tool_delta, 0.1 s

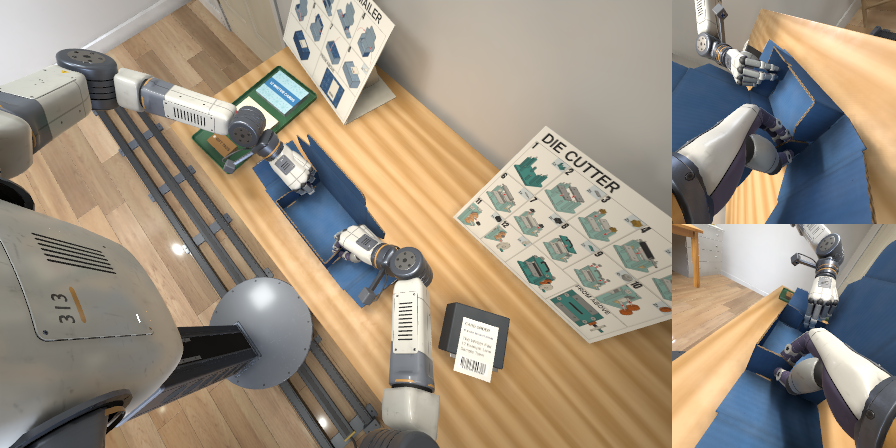R -38 760 171, -38 93 3, -62 -27 74, 0, tips 18 43 122, 26 53 126, 6 54 126, -10 43 56, -22 42 50. L -136 754 358, 27 95 15, -60 4 80, 3, tips 13 -35 123, 23 -53 125, 7 -53 122, -10 -43 56, -22 -42 51. Base. Camera 798, -6 95 31, 100 7 0

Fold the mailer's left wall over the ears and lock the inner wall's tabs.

R499495513501501500501t502528485i492480490m499483489r500500500l500500500 L496503480508507498514t501511500i500485500m500487501r500500503l500500502 B500500500
